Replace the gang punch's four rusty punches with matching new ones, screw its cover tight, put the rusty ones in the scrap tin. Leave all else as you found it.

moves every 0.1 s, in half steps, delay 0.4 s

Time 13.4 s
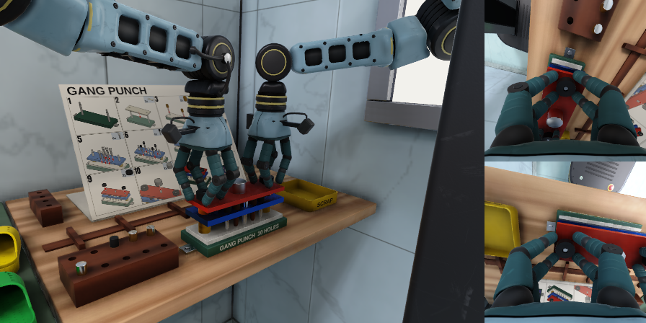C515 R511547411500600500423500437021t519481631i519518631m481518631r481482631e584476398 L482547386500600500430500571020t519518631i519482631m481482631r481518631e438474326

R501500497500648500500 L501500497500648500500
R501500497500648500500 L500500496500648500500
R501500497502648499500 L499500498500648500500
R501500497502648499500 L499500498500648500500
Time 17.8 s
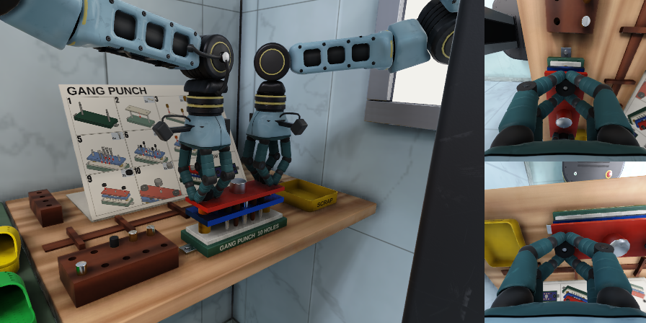C515 R510547411500600500435501424000t519494630i519507631m481506630r481492631e584474401 L482547386500600500418500558000t519508631i519493630m481492630r481506630e439476324

R501498497500354500500 L498500497500354500500t499500500
R501498497500380500500t499497500i500501500m500503501r500499500 L500500496500380500500t499501500i500498500m500499500r500502501
R501500497500420500500t499494500i500505500m500507501r500495500 L500500496500420500500t500505501i500494501m500495501r500506502
R501500497500490500500t499491500i500508500m500510501r500491500 L500500496501490502500t500509501i500490501m500491501r500510502
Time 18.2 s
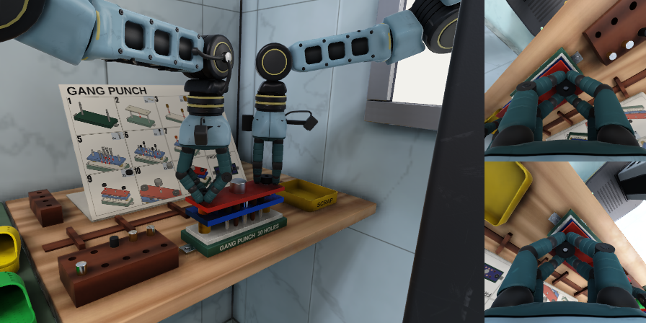C515 R510547411500600501513501401000t519493630i519509631m481507630r481492631e583469406 L482547386500600500403500478000t519509631i519493630m481492630r481507630e445481320

R501500497500560500500t500491501i500509501m500510501r500491500 L501500497501560502500i500490501m500491500r500511501
R501498497500614500500t500492501m500509501r500493501 L501500497500612500500t500506500i500492500m500493500r500510500
R499498498500638500500t500497500m500504500r500496500 L499498498500638500500t500502500i500496500r500505500
R499498498500646500500i500501500 L499498498500646500500i500499500m500499500r500502500
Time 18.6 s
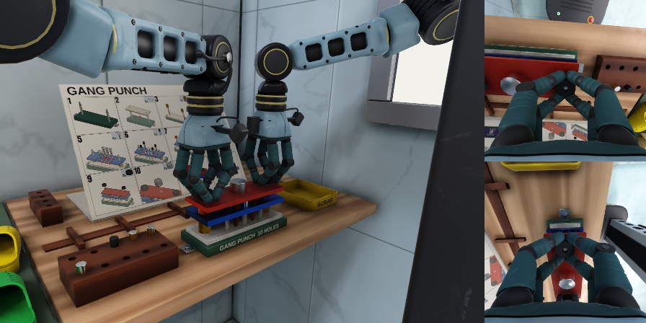C515 R510547411500600500569500427005t519489630i519511631m481509630r481490631e583466409 L482547386500600500434500425005t519511631i519490630m481490631r481509630e449483317

R499498498500648500500 L499498498500648500500r500499500
R499498498500648500500 L498500497500648500500r500499500
R500500496500648500500 L498498497499648498500
R501500497500648500500 L501498497499648498500
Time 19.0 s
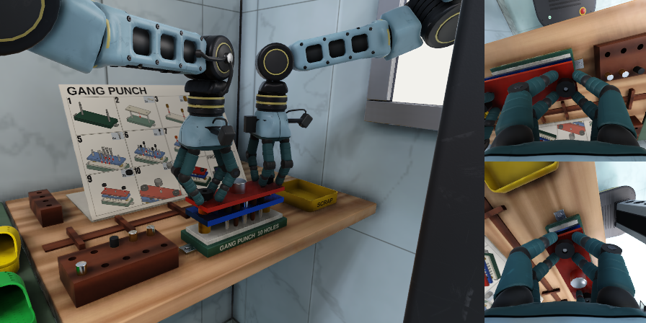C515 R511547411500600500517500402020t519481631i519518631m481519631r481482631e584470406 L482547386500600500404500473020t519518631i519482631m481482631r481519631e443480321

R501500497500648500500r500501500e498536453 L501498497500648500500
R501498497500648500500 L499500498500648500500
R501498497500648500500 L499500498500648500500
R499498498502650499500 L498500497500648500500
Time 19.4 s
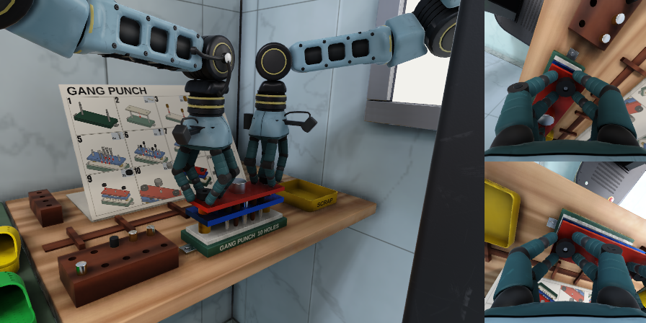C515 R510547411500600500439500421020t519482631i519518631m481518631r481481631e584474400 L482547386500600500415500553020t519518631i519482631m481482631r481518631e438474326

R499500498502650499500 L500498496500648500500
R501500497502648499500 L501498497500648500500
R501500497500648500500 L499498498500648500500
R501498497500648500500 L499498498500648500500
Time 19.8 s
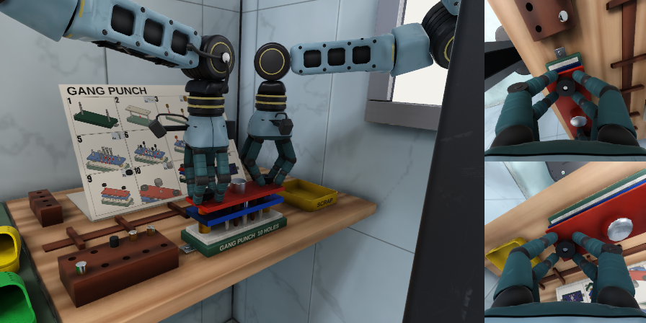C515 R510547411500600500400500492020t519482631i519518631m481518631r481482631e584480392 L482547386500600500483500599020t519518631i519482631m481482631r481518631e435469330

R501498497500648500500 L499498498500648500500
R501500497502648499500 L501498497500648500500
R501500497502648499500 L501498497500648500500e498476517
R500500496502648499500 L501498497500648500500
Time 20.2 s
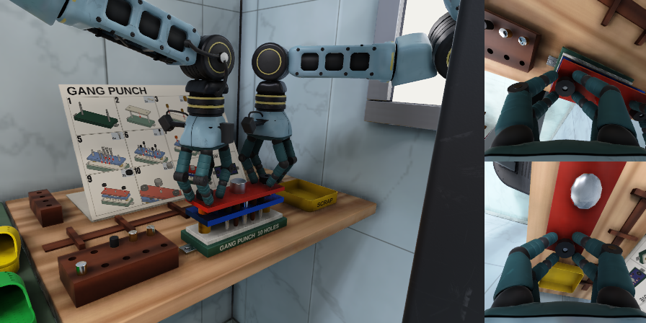C515 R510547411500600500428500569020t519482631i519518631m481518631r481482631e581485382 L482547386500600500562500579020t519518631i519482631m481482631r481518631e433464334

R500498496502648499500 L499498498500648500500
R500498496502648499500 L499500498500650500500
R499498498502648499500t500502500i500497500m500498500r500502500 L499500498500650500500t500497500i500502500m500502500r500498500
R499500498500648500500t500504500i500495500m500496500r500505500 L499500498500648500500t500494500i500505500m500505500r500495500
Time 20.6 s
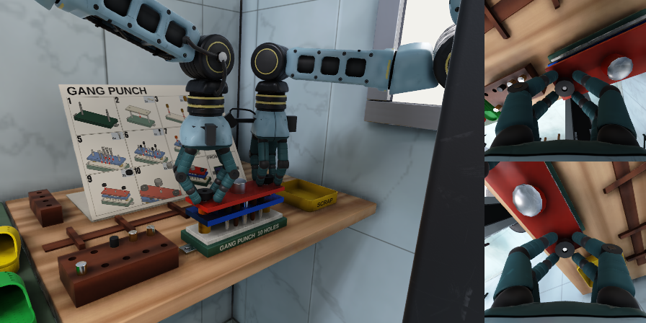C515 R511547411500600499503501600020t519482631i519518631m481518631r481482631e575489370 L482547386500600500600500507020t519518631i519482631m481482631r481518631e432459337

R499500498500646500500t500504500i500495500m500496500e433500437 L501498497500646500500
R501500497501614497500t500504500i500495500m500496500r500505500 L501498497498614501500t500494500i500505500m500505500r500495500
R501498497501568497500t500504500i500495500m500496500r500505500 L501498497498570501500i500505500m500505500r500495500
Rt500504500m500496500 Lt500494497i500508497m500508497r500492497
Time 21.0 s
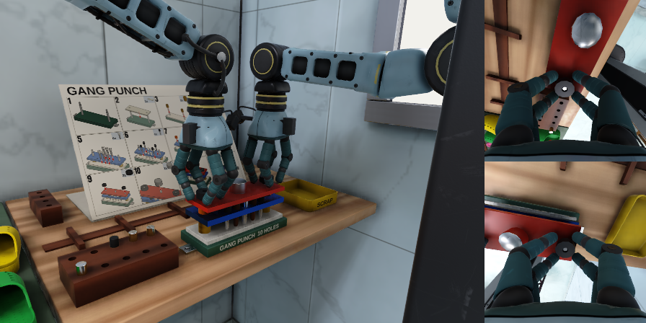C515 R510547411499600500576501565018t519483631i519517631m481518631r481483631e566491357 L482547386500600501572500431018t519517631i519483631m481483631r481517631e433455341

Rt500501499i500497499m500498499r500502499 Lt500487493i500520490m500520490r500480490
Rt500511495i500483491m500484492r500516492 Lt500501500i500502500m500501500r500498500
Rt500517491i500474484m500475486r500525485 Lt500500501i500501500m500501500r500499500
Rt500519490i500472482m500473484r500528482 Lt499495498i500509496m500509496r500492496
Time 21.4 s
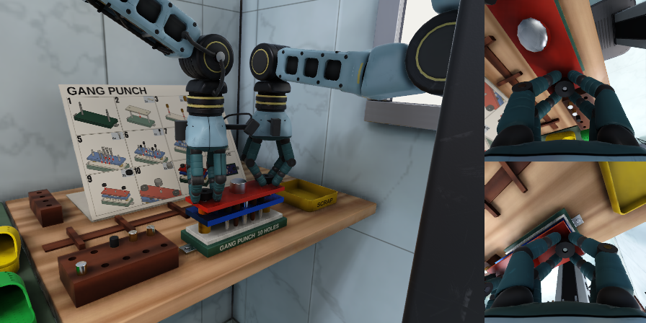C515 R511547411500600499599500510008t519487631i519511631m481513631r481489631e559491352 L482547386500600500521500402006t519510631i519488631m481488631r481512631e433452343

Rt500515492i500475484r500525484 Lt499488494i500517491m500517491r500484491
R498492497r500524485 Lt500493497i500511495m500511495r500489495
Rt499509496i500480488m500483491r500521488 L501498497t500495498i500509496m500509496r500492497
Rm500484491
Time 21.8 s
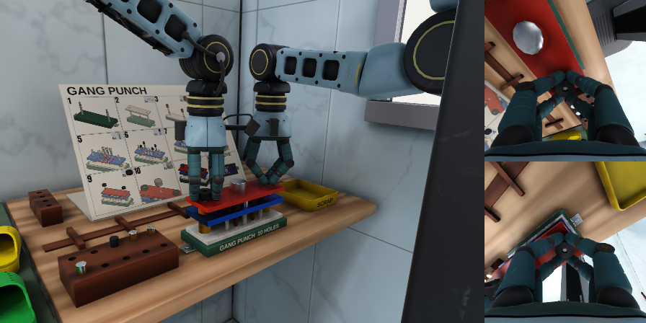C515 R511547411500600499600500509000t519494628i519505629m481505628r481494629e559491351 L482547386500600500519500402000t519508630i519492630m481492630r481508630e433452343

Rt499509496i500479487m500482490r500521487
Rt499510495r500522487
Rt499509496i500480488m500483490r500520488
Rt499507497i500484491m500487493r500517491 Li500507497m500508497r500493497
R498494497501488502500t499503499i500489494m500491496r500512494 L501498497502488499500t499496498m500507497r500494497
R498494497501446502500t499502500i500492496m500494498r500509496 L501498497502446499500t499496499i500506498r500494498
R498494497501402502500t499500501i500495498m500497499r500506498 L501498497500402500500
